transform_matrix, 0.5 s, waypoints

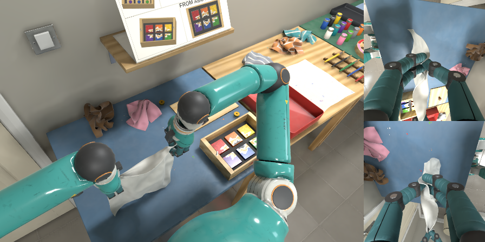R 370 -86 239, 27 5 -96, -96 1 -27, 0, tips 0 -5 147, 12 4 147, -12 7 147. L 366 119 232, 28 -5 -96, 96 0 28, 0, tips 0 4 144, 12 -4 146, -12 -4 146. Base. Camera 33 137 862, 50 -38 -78, -56 -82 3
right matrix: 0.008 -0.962 0.273 0.370 -0.999 0.006 0.051 -0.086 -0.050 -0.273 -0.961 0.239; gripper: 0.000; thumb: 0.000 -0.005 0.147; index: 0.012 0.004 0.147; middle: -0.012 0.007 0.147
left matrix: 0.011 0.961 0.276 0.366 0.999 0.004 -0.053 0.119 -0.052 0.277 -0.960 0.232; gripper: 0.000; thumb: 0.000 0.004 0.144; index: 0.012 -0.004 0.146; middle: -0.012 -0.004 0.146
base: 0.000 0.000 0.000

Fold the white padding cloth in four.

right matrix: 0.004 -0.980 0.198 0.412 -0.999 0.005 0.047 -0.087 -0.048 -0.198 -0.979 0.210; thumb: 0.000 0.022 0.130; index: 0.012 -0.016 0.136; middle: -0.012 -0.015 0.136
left matrix: 0.009 0.980 0.200 0.405 0.999 0.002 -0.053 0.119 -0.052 0.200 -0.978 0.200; thumb: 0.000 -0.017 0.131; index: 0.012 0.014 0.137; middle: -0.012 0.013 0.138
